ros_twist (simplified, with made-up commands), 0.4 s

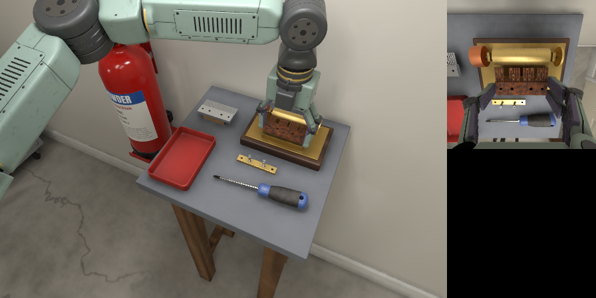R 555 -476 67, 0 0 -100, -39 -92 0, 92. Base. Camera 116 -397 547, 62 8 -78, 7 -100 -5

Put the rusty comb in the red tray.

twist: {linear: {x: -0.021, y: 0.122, z: 0.069}, angular: {x: 0.00, y: 0.00, z: -0.78}}
gripper: {position: 0.082}
cmd_vel: {linear: {x: 0.000, y: 0.000}, angular: {z: 0.000}}
